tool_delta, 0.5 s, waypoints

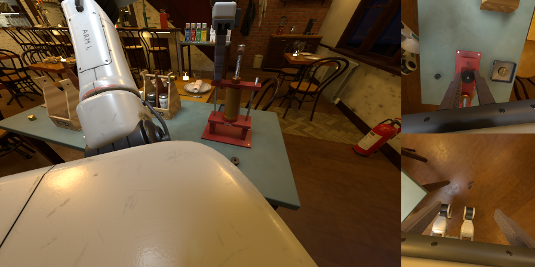R 368 132 -33, 0 100 0, 34 0 -94, 128. L 55 134 458, 0 100 0, 3 0 100, 29. Base. Head 70 40. Camera 375, 0 64 77, 100 0 0

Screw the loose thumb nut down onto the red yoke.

R500500500 L502500501501499633472 B500500500 E500500
